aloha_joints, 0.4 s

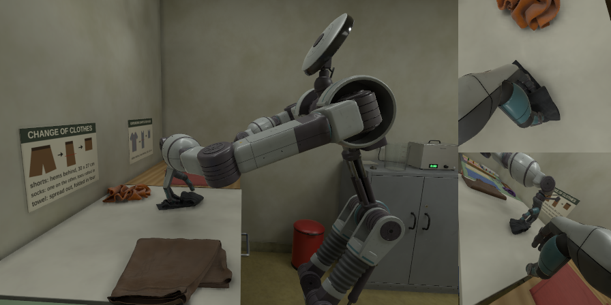R joints 68 91 -72 123 114 -14 -42, 549 -343 945, 24 25 -94, 67 65 35, 46, tips 22 25 153, 30 91 154, 6 91 154. L joints 90 15 -77 77 75 -93 77, 692 -100 890, -66 -21 -72, -69 -21 69, 54, tips 22 -22 153, 30 -94 154, 6 -98 153. Torso joints 489. Base. Camera 429 1073 1291, 5 -99 -16, -100 -5 2
[1.570, 0.268, -1.337, 1.350, 1.302, -1.627, 1.341, 0.46, 0.022, -0.022, 0.153, 0.030, -0.094, 0.154, 0.006, -0.098, 0.153, 1.180, 1.597, -1.254, 2.150, 1.982, -0.242, -0.727, 0.38, 0.022, 0.025, 0.153, 0.030, 0.091, 0.154, 0.006, 0.091, 0.154, 0.489, 0.000, 0.000, 0.000]

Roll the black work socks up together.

[1.584, 0.285, -1.359, 1.417, 1.217, -1.603, 1.390, 0.45, 0.021, -0.022, 0.153, 0.030, -0.094, 0.154, 0.005, -0.098, 0.155, 1.180, 1.597, -1.253, 2.151, 1.979, -0.242, -0.725, 0.38, 0.022, 0.025, 0.153, 0.029, 0.092, 0.154, 0.006, 0.091, 0.154, 0.488, 0.000, 0.000, 0.000]
